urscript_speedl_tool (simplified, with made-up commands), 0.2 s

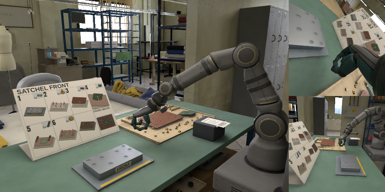R -23 374 894, -6 100 1, -99 -6 11, 0, tips 14 31 90, 16 45 92, 6 37 57. Base. Camera 450, 0 24 97, 100 1 0

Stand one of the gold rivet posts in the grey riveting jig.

speedl(in_tool([0.182, 0.152, 0.012, 0.00, 0.00, 0.00]), a=5)
rq_move(253)
set_thumb([0.000, 0.000, 0.000])
set_index([0.000, 0.000, 0.000])
set_middle([0.000, 0.000, 0.000])
set_base([0.000, 0.000, 0.00])
